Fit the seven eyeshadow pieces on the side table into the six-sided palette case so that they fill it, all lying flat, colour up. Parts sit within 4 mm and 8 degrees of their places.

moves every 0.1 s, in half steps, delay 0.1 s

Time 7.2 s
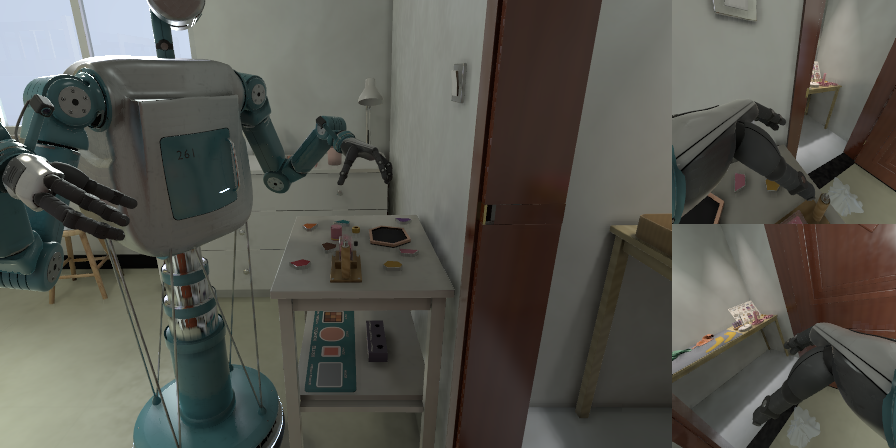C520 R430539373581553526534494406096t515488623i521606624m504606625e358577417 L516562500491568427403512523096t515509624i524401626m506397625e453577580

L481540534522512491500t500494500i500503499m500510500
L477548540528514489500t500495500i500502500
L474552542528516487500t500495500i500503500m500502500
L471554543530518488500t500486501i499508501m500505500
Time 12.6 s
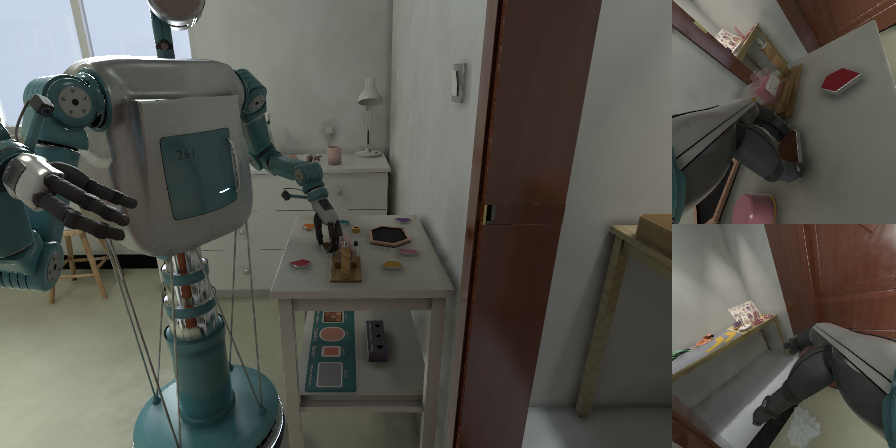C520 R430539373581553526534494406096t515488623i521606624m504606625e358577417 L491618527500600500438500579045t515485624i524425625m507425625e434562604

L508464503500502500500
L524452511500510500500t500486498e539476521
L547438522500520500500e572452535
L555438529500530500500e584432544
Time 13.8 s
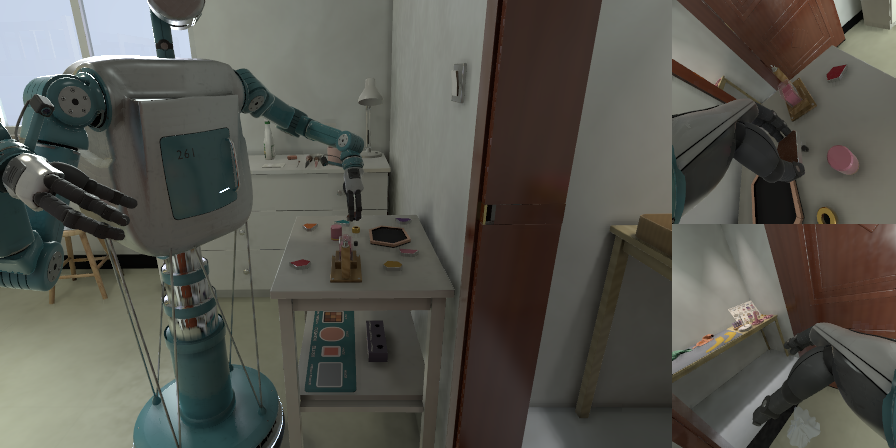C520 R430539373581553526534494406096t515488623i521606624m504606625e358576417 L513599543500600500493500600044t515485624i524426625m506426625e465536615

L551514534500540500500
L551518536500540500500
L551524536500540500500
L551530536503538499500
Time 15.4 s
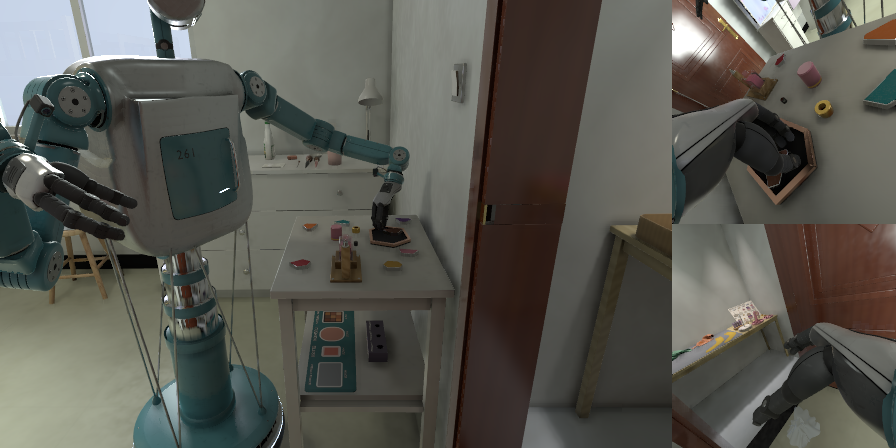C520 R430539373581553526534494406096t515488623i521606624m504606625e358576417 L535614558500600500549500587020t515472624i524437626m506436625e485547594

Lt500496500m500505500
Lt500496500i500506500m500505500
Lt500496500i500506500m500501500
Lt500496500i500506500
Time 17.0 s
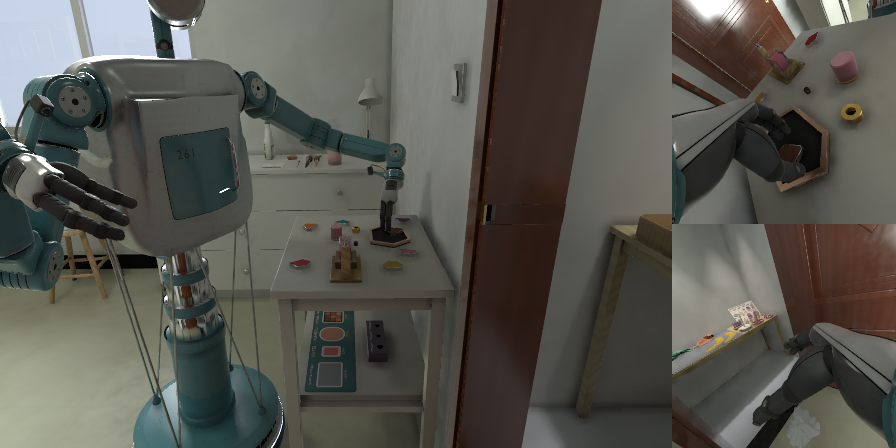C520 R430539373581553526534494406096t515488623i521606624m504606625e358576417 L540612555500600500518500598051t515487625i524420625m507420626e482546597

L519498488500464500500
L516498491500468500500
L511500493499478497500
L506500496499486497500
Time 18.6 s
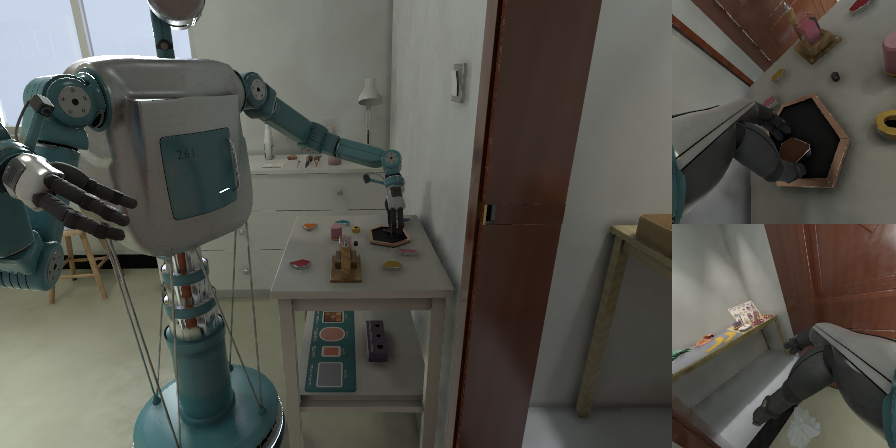C520 R430539373581553526534494406096t515488623i521606624m504606625e358576417 L544617552500600500490500599051t515487625i524420625m507420626e480549597

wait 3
Lt500494500i500505500m500506500
hold
Lt500494500i500505500
Lt500495500i500505500m500506500
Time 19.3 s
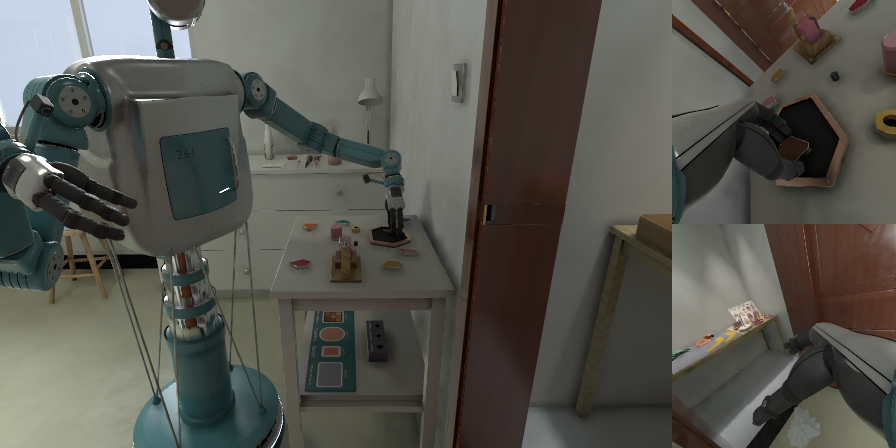C520 R430539373581553526534494406096t515488623i521606624m504606625e358576417 L544617552500600500490500599043t515482625i524424625m507424626e480549597

Lt500496500i500505500m500506500
Lt500501500i500505500m500501500
Li500505500
Lt500495499i500501500m500504499
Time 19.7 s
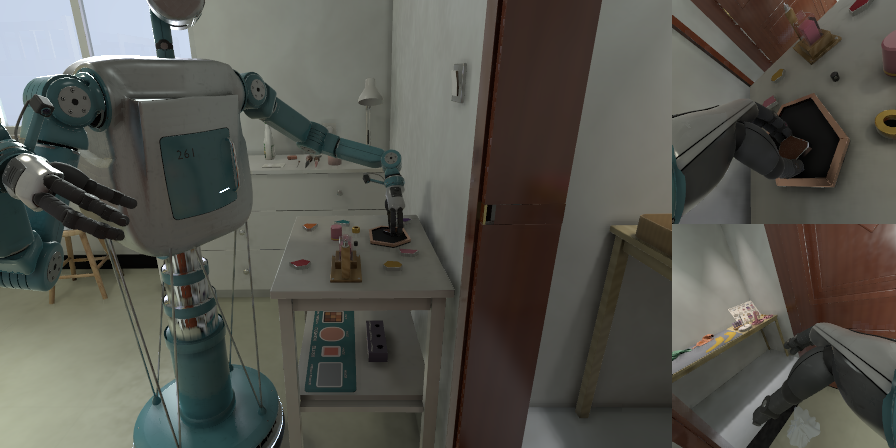C520 R430539373581553526534494406096t515488623i521606624m504606625e358576417 L544617552500600500490500599039t515482625i524429625m507426626e480549597

Lt500489498i499502499m500506498
Lt501484497i499504499m499508498
Li499505499
Lm499508498
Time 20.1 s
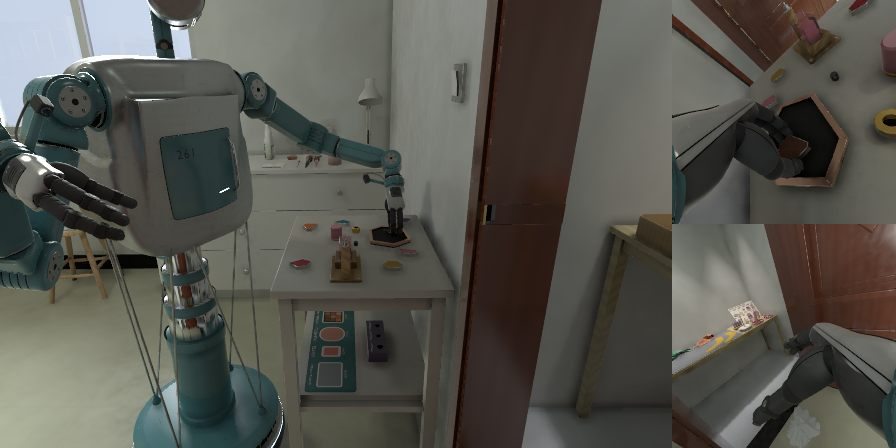C520 R430539373581553526534494406096t515488623i521606624m504606625e358576417 L544617552500600500490500599036t516479624i524429625m506427626e480549597

Li499506499m500508498
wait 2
L500496500
L498492499500498500500
L497490503500494500500
L493492506500490500500
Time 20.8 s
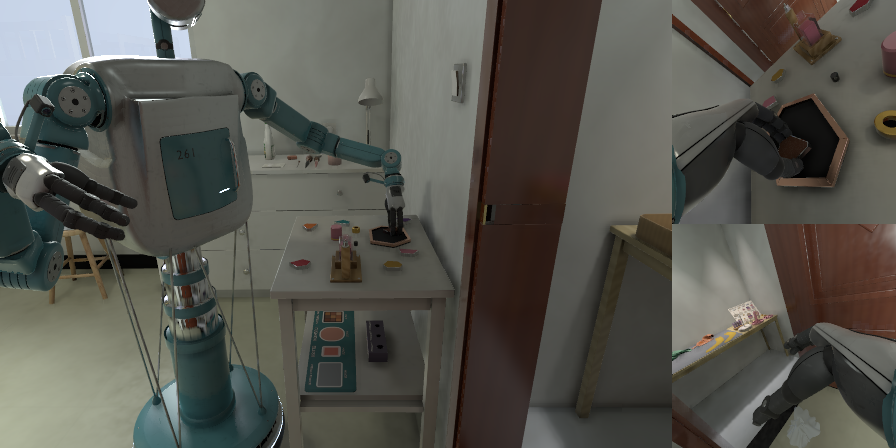C520 R430539373581553526534494406096t515488623i521606624m504606625e358576417 L544616552500600500489500599036t516480624i523429625m506428626e480549598

L491490507500484500500
L486490510500478500500
L481492512500474500500e475470540
L478496513500472500500
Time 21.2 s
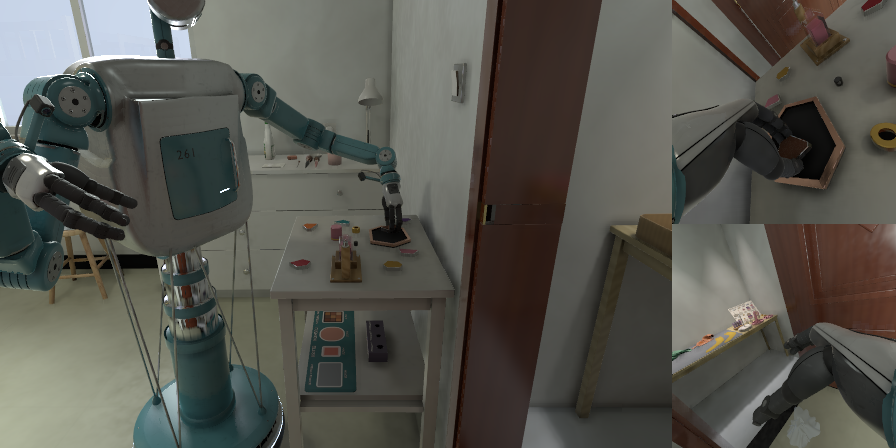C520 R430539373581553526534494406096t515488623i521606624m504606625e358576417 L542614553500600500478500598036t516480624i523429625m506428626e476546603

L478498513500470500500
L480500514498472499500
L483502511498478499500
L488502509500484500500
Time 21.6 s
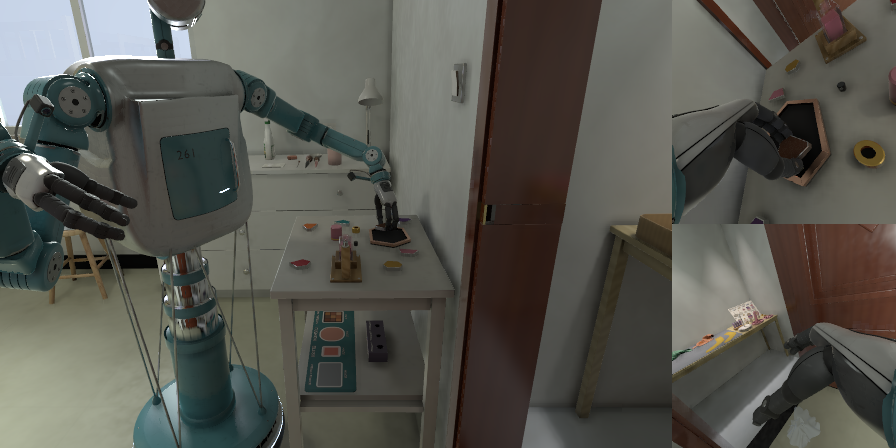C520 R430539373581553526534494406096t515488623i521606624m504606625e358577417 L537614556500600500459500591036t516480624i523429625m506428626e471540610

L494502504
L497504501500496500500
Lt499486497
hold
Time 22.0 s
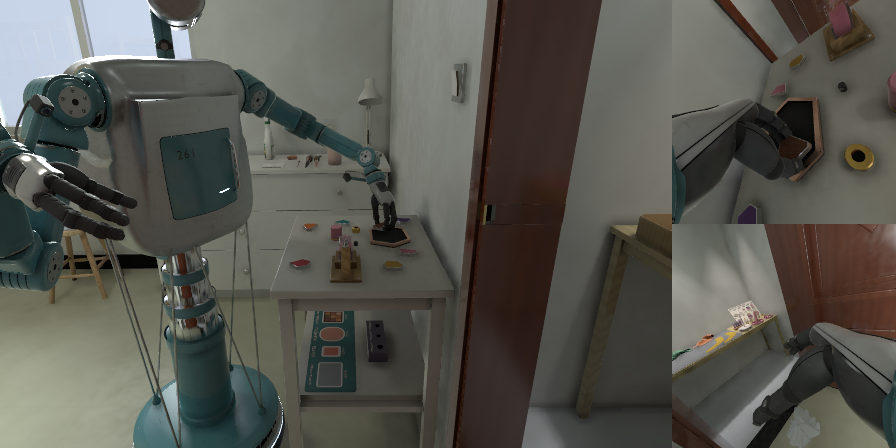C520 R430539373581553526534494406096t515488623i521606624m504606625e358577417 L536614557500600500451500587036t516480624i523429625m506428626e469539612

hold
hold
hold
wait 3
L496502500501496496500
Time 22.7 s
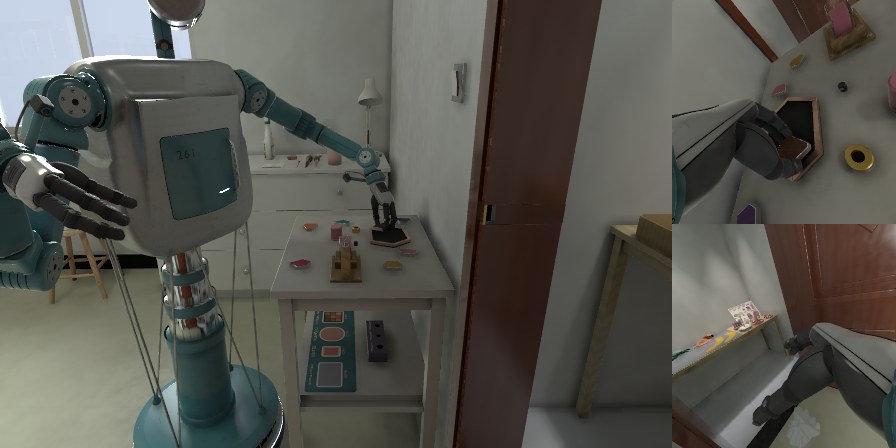C520 R430539373581553526534494406096t515488623i521606624m504606625e358577417 L536614557500600500451500587036t514479624i523430625m506427626e469539612

L494502500504494495500
L496504499510496502500
L502504494514498507500t501486498
L504506495514498507500
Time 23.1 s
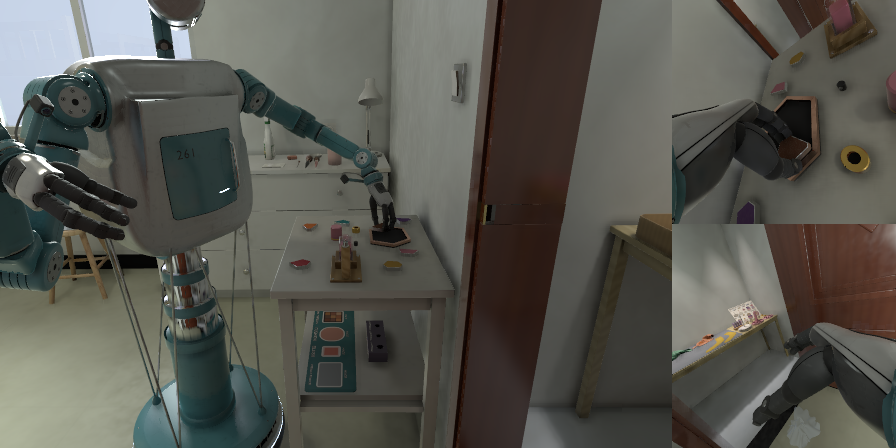C520 R430539373581553526534494406096t515488623i521606624m504606625e358577417 L535615557501600503449498586036t514479624i523430625m506427626e469537612

L501504498511500506500
L500502500
hold
hold
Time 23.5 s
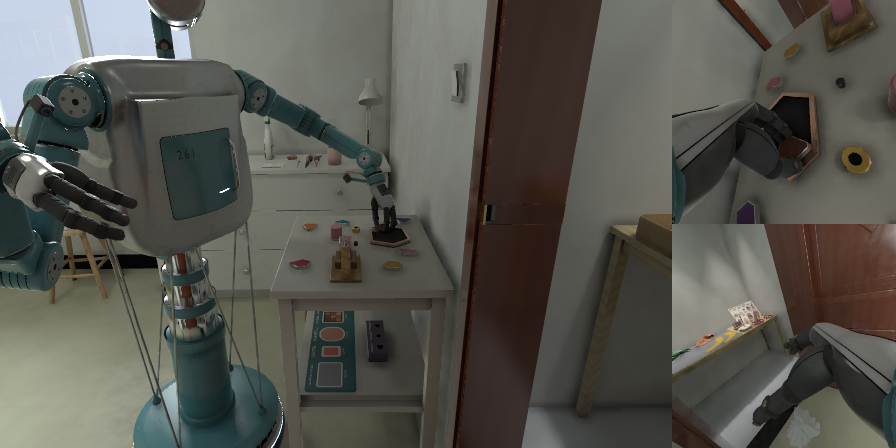C520 R430539373581553526534494406096t515488623i521606624m504606625e358577417 L535616557497599511449489585036t515479625i523430625m506427626e473536611

hold
Lt501489498i500504499m500506498
Lt500496500i500501500m500502500
L500500500502500501500t500501500i500499500m500499500
Lt500501500i500499500m500499500
Lt500502500i500498500m500498500
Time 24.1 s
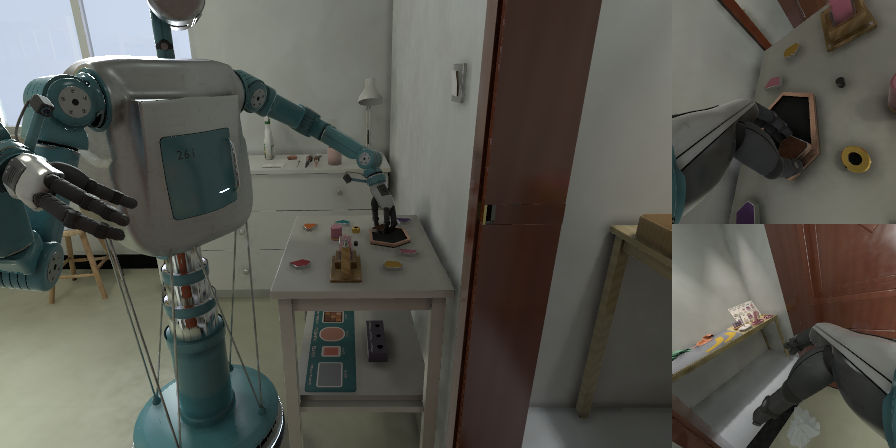C520 R430539373581553526534494406096t515488623i521606624m504606625e358577417 L535616557497599512449488585039t515481625i524429625m507426626e473536611

Lt500502500i500497500m500498500
Lt500505500i500494500m500495500
Lt500504500
Lt500502500m500498500
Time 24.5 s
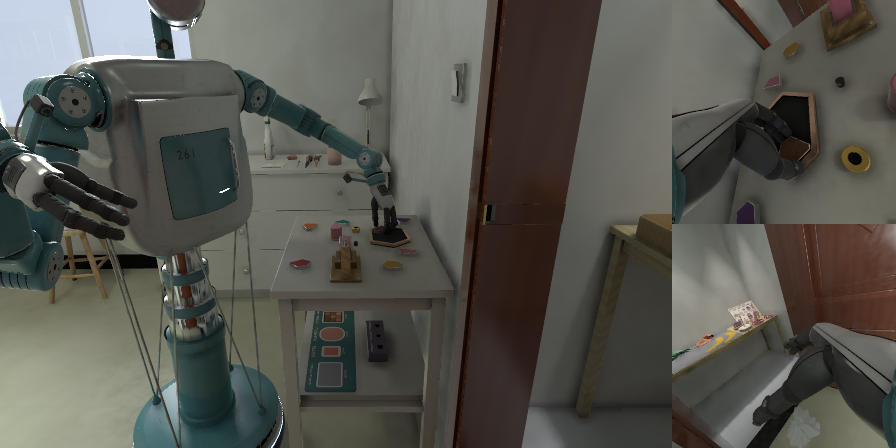C520 R430539373581553526534494406096t515488623i521606624m504606625e358577417 L535616557497599512449488585044t515483625i524425625m507424626e473536611

hold
Lm500500499
Lm500500499
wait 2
L501490498498500499500t501502499i500497500m500498500
L502480494497502497500t501504499i500495500m500496500
L504472484495508492500i500496500
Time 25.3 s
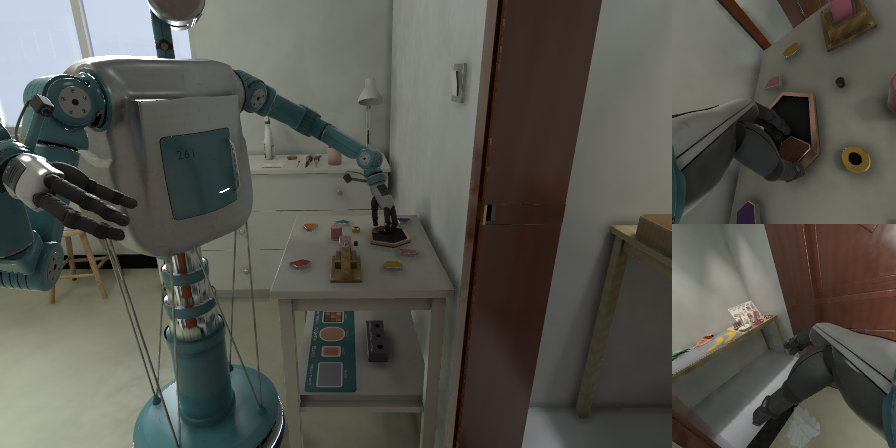C520 R430539373581553526534494406096t515488623i521606624m504606625e358577417 L535615557497599511449489585049t515486625i524422625m507421625e473536611

L506468472494512487500t500502500
L511470459492518482500
L515474448491524479500
L516480438490528481500
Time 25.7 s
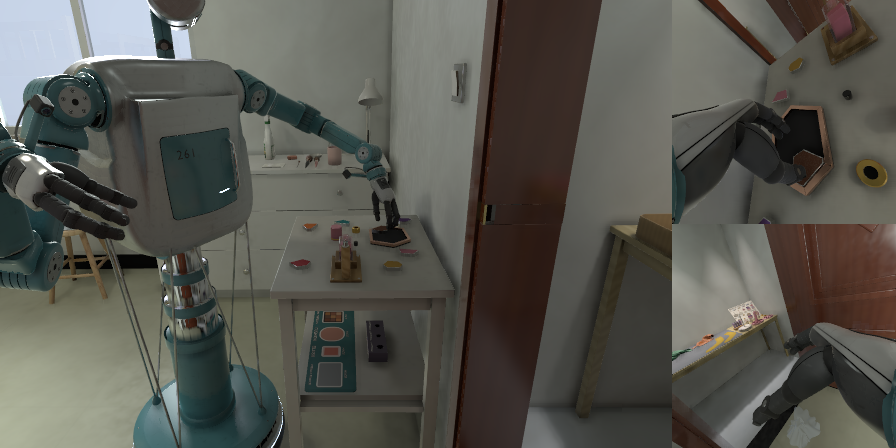C520 R430539373581553526534494406096t515488623i521606624m504606625e358577417 L537609551506600507456497590056t515489624i524418625m507418625e473534612

L519484430491530484500
L524492424495534490500
L525496420499534497500
L528500419502534505500
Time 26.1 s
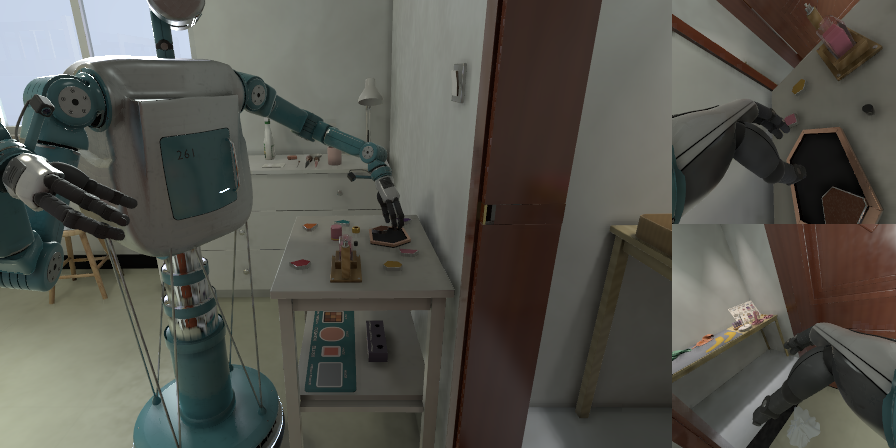C520 R430539373581553526534494406096t515488623i521606624m504606625e358577417 L541606537518598498476506597056t515489624i524418625m507418625e477542606

L526504422504532512500
L527508427506530517500
L523514436508526520500
L517514453505518517500
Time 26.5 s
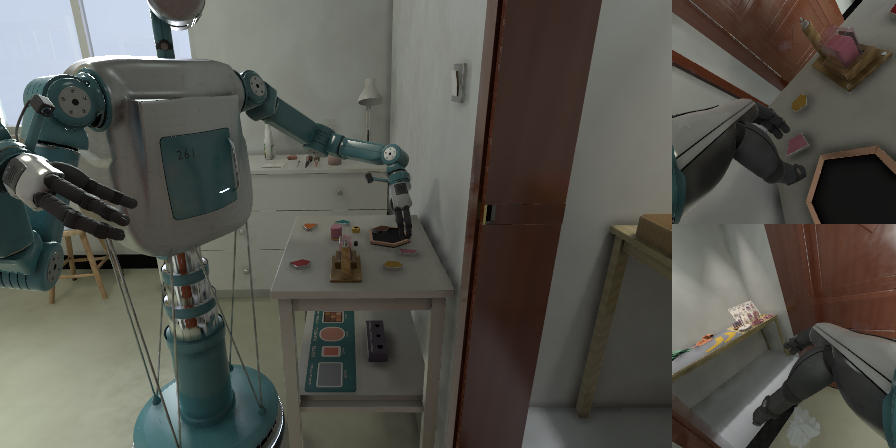C520 R430539373581553525534494406096t515488623i521606624m504606625e358577417 L546607521510600498500502600056t515489624i524418625m507418625e488551587

L510514472502510511500
L505512487502506505500
L502510494
L501506498500500500500
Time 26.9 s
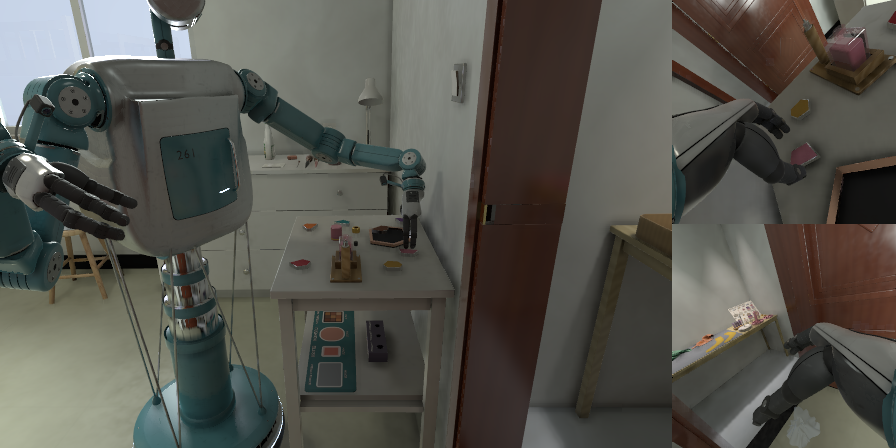C520 R430539373581553526534494406096t515488623i521606624m504606625e358577417 L549610514500600500510500600056t515489624i524418625m507418625e494553573

hold
hold
L501514503t500496500i500503500m500503500
L500528504t500494500i500505500m500505500
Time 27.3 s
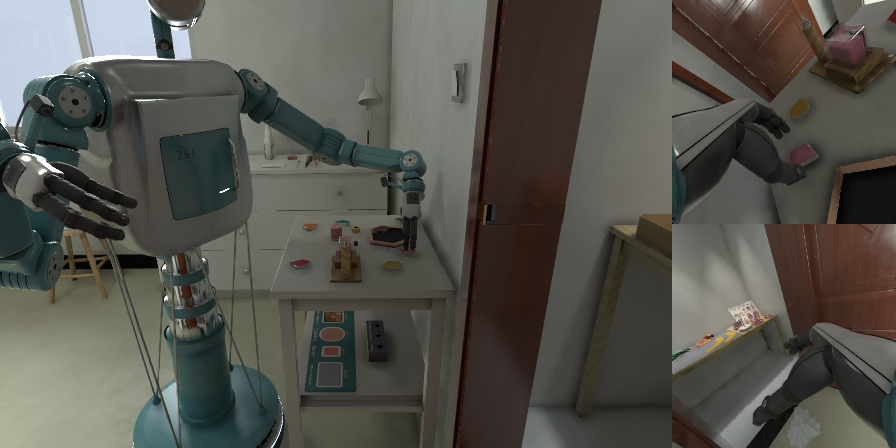C520 R430539373581553526534494406096t515488623i521606624m504606625e358577417 L549611514500600500510500600056t515489624i524418625m507418625e494553573

L499534502i500505500
L499528502t500496500i500505500m500505500
L498520499t500496500i500505500m500505500
L500510500i500505500m500505500
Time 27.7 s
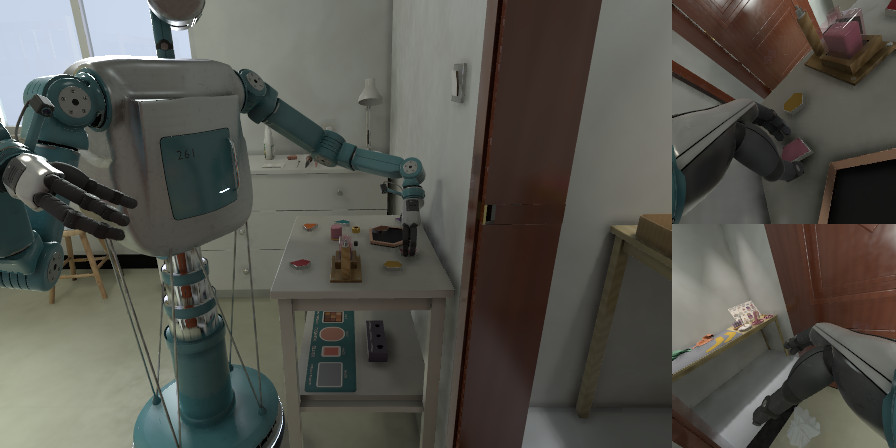C520 R430539373581553526534494406096t515488623i521606624m504606625e358577417 L549616514500600500510500600046t515483624i524423625m507423625e494555571

L500504500t500496500i500505500m500505500
Lt500496500i500505500m500505500
Lt500496500i500505500m500505500
Lt500496500i500505500m500505500
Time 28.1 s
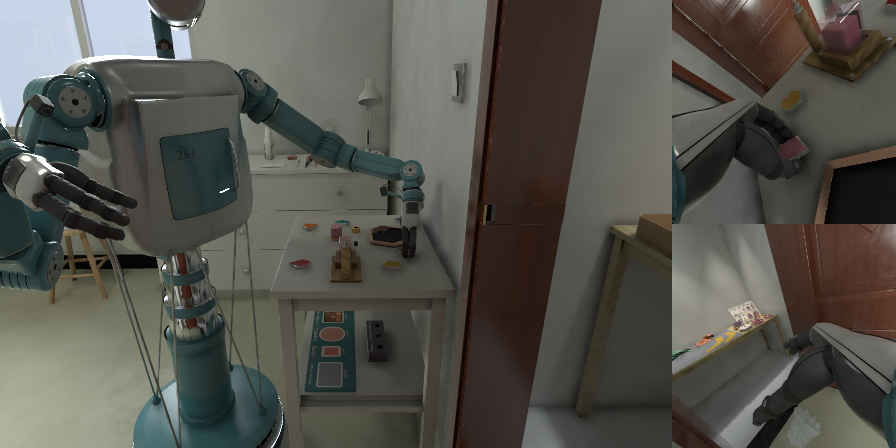C520 R430539373581553526534494406096t515488623i521606624m504606625e358577417 L549618514500600500510500600035t515479624i524429626m507429625e493555570

Lt500496500i500505500m500505500
Lt500499500i500505500m500502500
Lt499501500i500506500m500499500
Lt500498500i500501500m500501500
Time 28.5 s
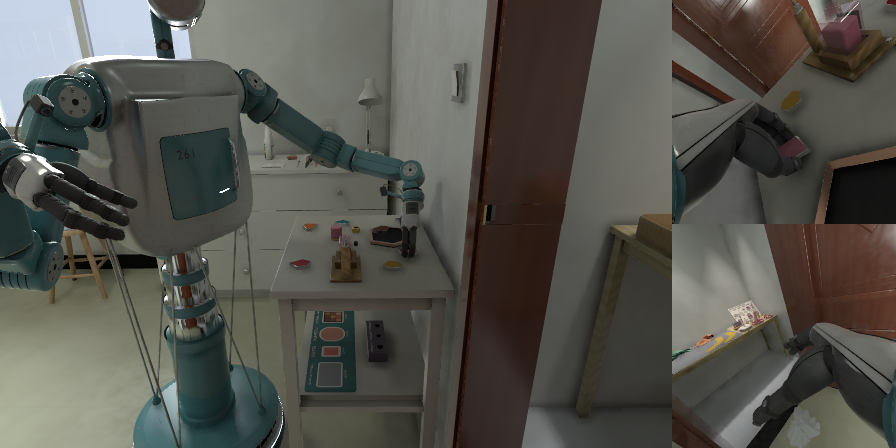C520 R430539373581553526534494406096t515488623i521606624m504606625e358577417 L549618514500600500510500600028t516477625i524435626m507433626e493555570

Lt500492499i500502499m500504499
Lt501486497i499503498m500506498
Lt501485497i499506498m499507498
hold
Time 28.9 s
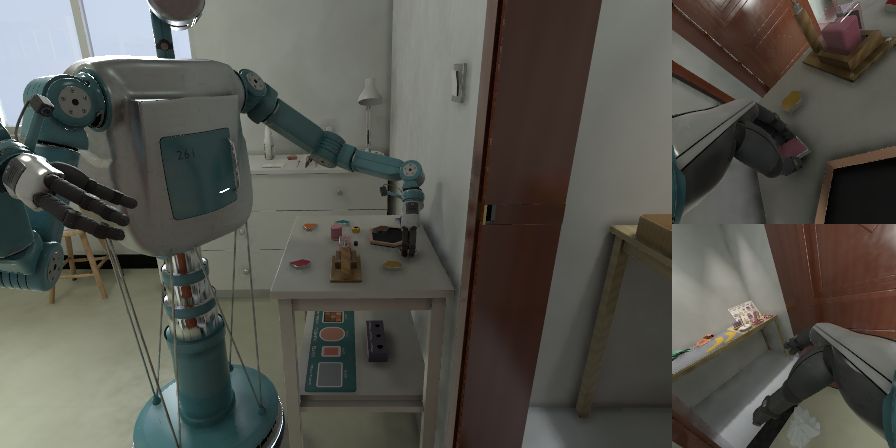C520 R430539373581553526534494406096t515488623i521606624m504606625e358577417 L549618514500600500510500600027t515476625i524436625m507433625e493555570

Lt501486497i499507498m499507498
L500496500
L499490502500498500500
L499482504500494500500
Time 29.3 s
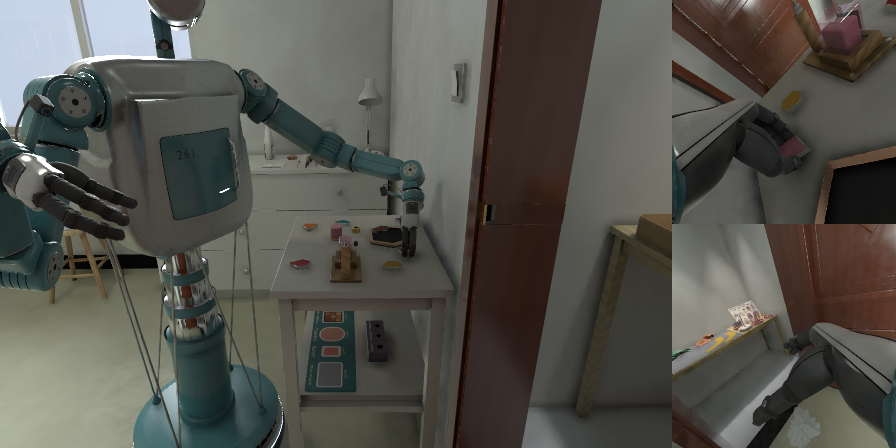C520 R430539373581553526534494406096t515488623i521606624m504606625e358577417 L549618514500600500510500600026t516475624i524436625m506434625e493555570

L497478508500488500500
L493476512500482500500
L491474520500472500500
L489476524500466500500
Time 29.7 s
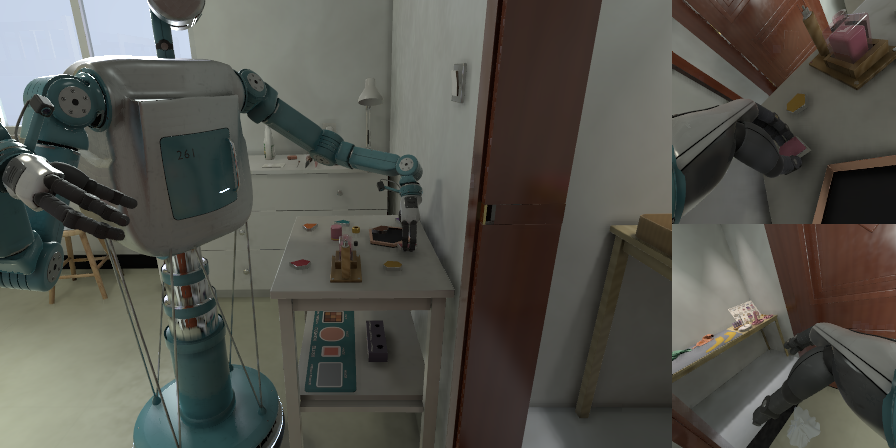C520 R430539373581553526534494406096t515488623i521606624m504606625e358577417 L548613516500600500501500600026t516475624i524436625m506434625e492554576

L487480525500464500500
L487484525499462502500
L487488525499462502500
L487490525500464500500
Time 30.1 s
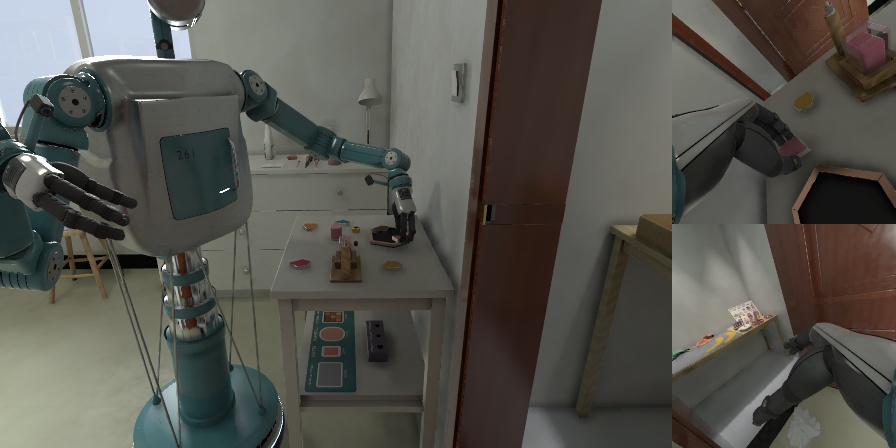C520 R430539373581553526534494406096t515488623i521606624m504606625e358577417 L545609521500600500476500597026t516475624i524436625m506434625e487552588

L487492525500464500500
L487494525500464500500
L487496525500464500500
L487496525500462500500e480480531
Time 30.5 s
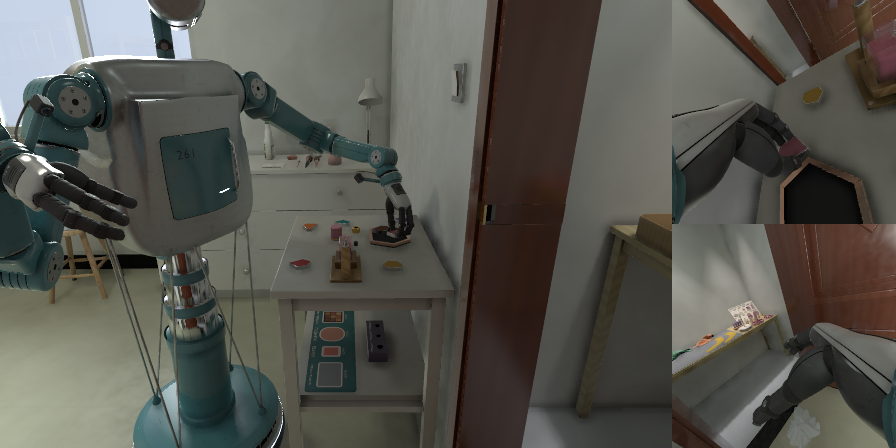C520 R430539373581553526534494406096t515488623i521606624m504606625e358577417 L542607527500600501448499586026t516475624i524436625m506434625e480547598

L487496523500462500500
L487498523500464500500
L487500525500464500500
L488500526500462500500
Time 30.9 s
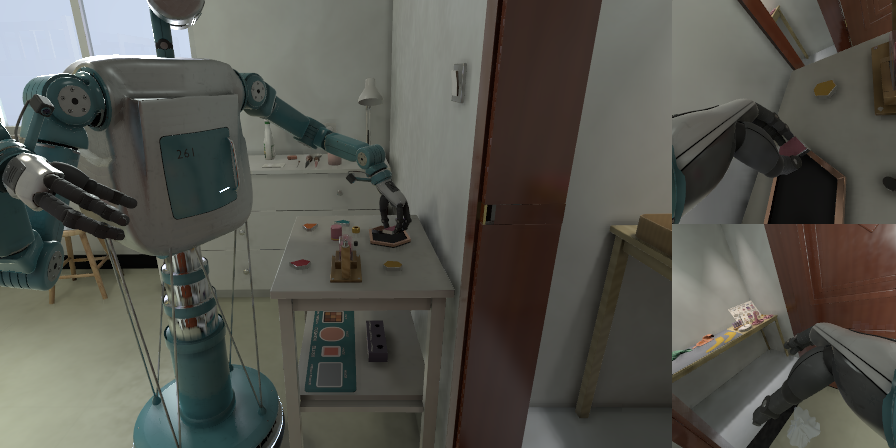C520 R430539373581553526534494406096t515488623i521606624m504606625e358576417 L539607532500600501428500569026t516475624i524436625m506434625e476546603

L487500525500462500500
L487500525500462500500
L487502525500464500500
L488504526500464500500
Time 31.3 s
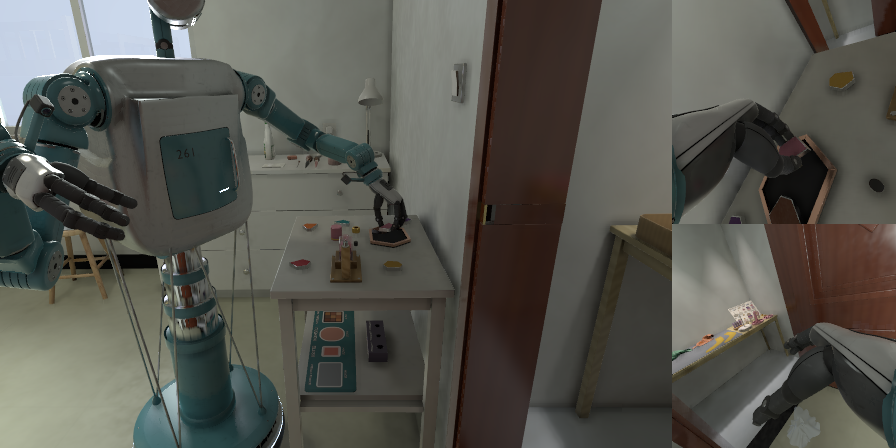C520 R430539373581553526534494406096t515488623i521606624m504606625e358576417 L537606537500600500412500547026t516475624i524436625m506434625e469549605

L487506525500464500500
L487506523500462500500
L487508525502462501500
L487512525502464501500
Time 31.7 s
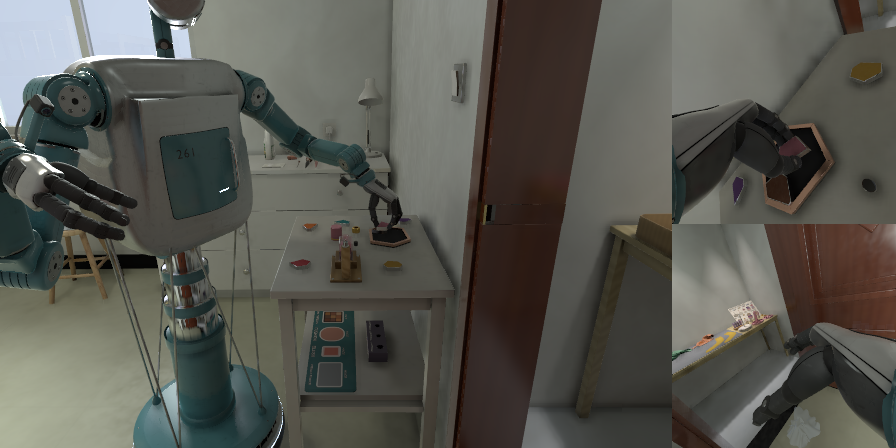C520 R430539373581553526534494406096t515488623i521606624m504606625e358576417 L534607542500600500403500525026t516475624i524436625m506434625e464553605

L487516525500464500500
L488518521500468500500
L493516514500476500500
L497516509502486501500
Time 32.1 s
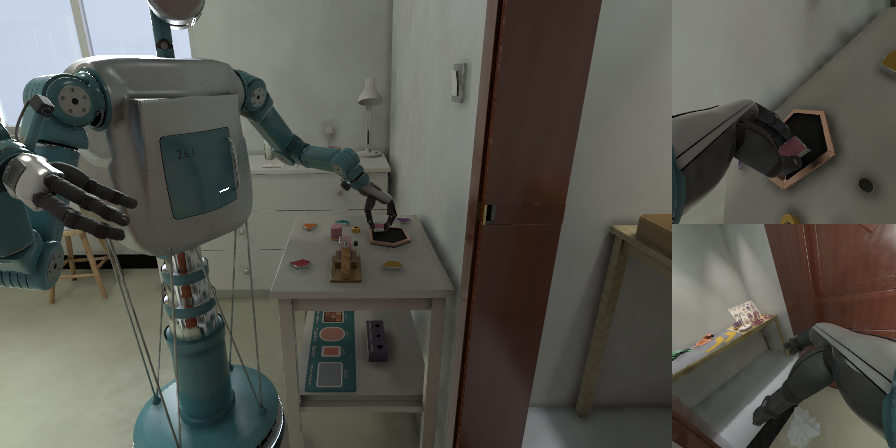C520 R430539373581553526534494406096t515488623i521606624m504606625e358576417 L532610546500600500400500500026t516475624i524436625m506434625e459559602

L498514506503492499500
L499510502
hold
Lt500486496
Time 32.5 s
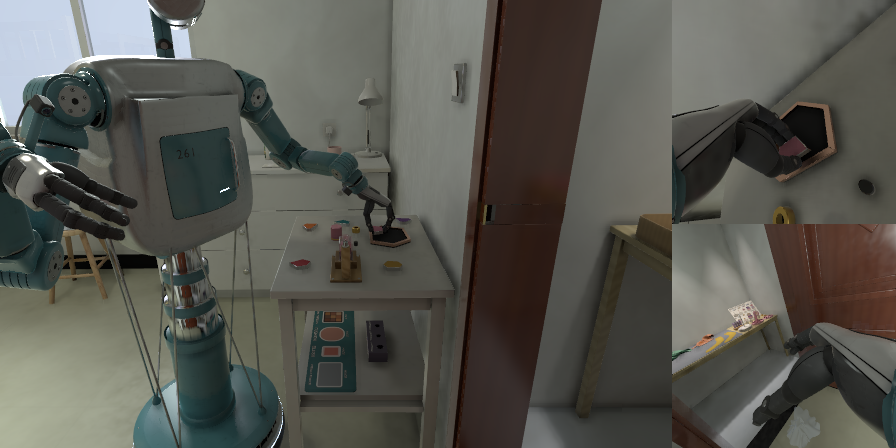C520 R430539373581553526534494406096t515488623i521606624m504606625e358576417 L531613548500600501400501492026t516475624i524436625m506434625e457562600

hold
hold
hold
hold
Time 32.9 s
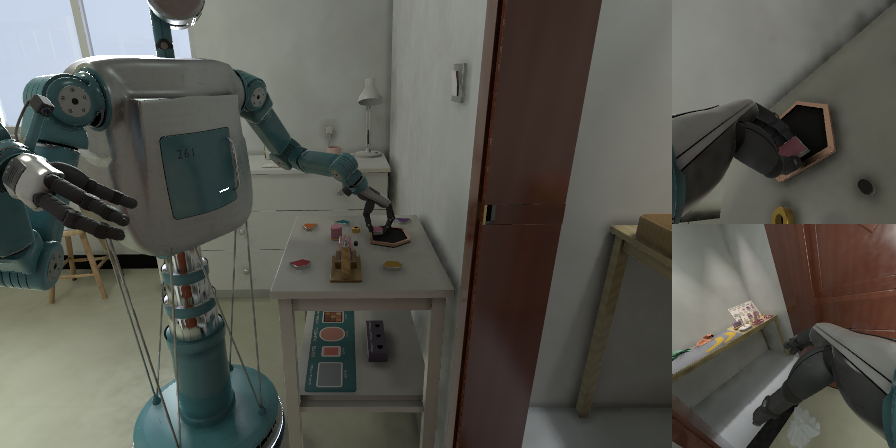C520 R430539373581553526534494406096t515488623i521606624m504606625e358576417 L531613548501600501400501492025t515475624i524436625m506434625e457562600

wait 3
L499500497500504500500
L497502497501506503500
L499508497500506511500
L503512499500502517500
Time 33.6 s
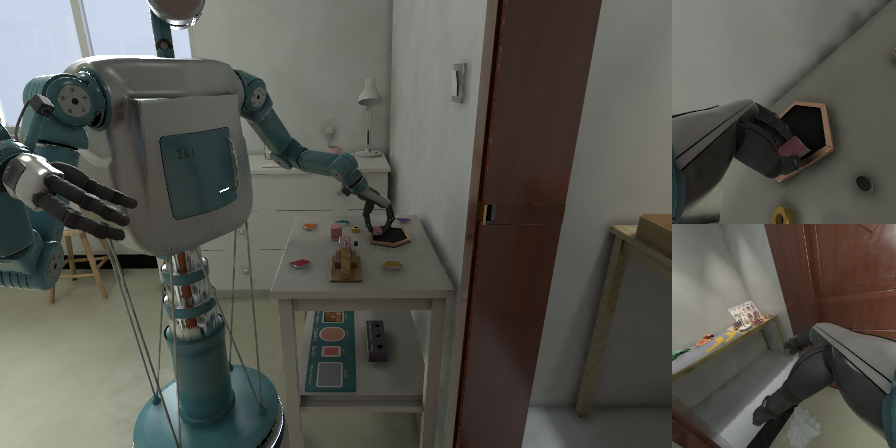C520 R430539373581553526534494406096t515488623i521606624m504606625e358576417 L531614547499600501400499495025t515475624i524436625m506434625e457561600

L504510501500500517500
L504504501500500513500
L502502501
hold
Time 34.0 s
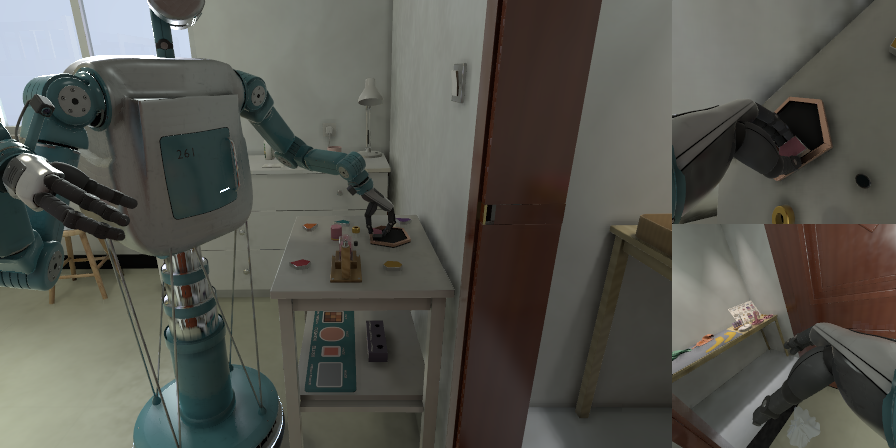C520 R430539373581553526534494406096t515488623i521606624m504606625e358576417 L531615548489599501401489496025t515475624i524436625m506434625e461561599

hold
L500500500
hold
Lt500493499i499504500m500504499
Lt501500500i500501500m500501500
Lt500501500i500499500m500499500
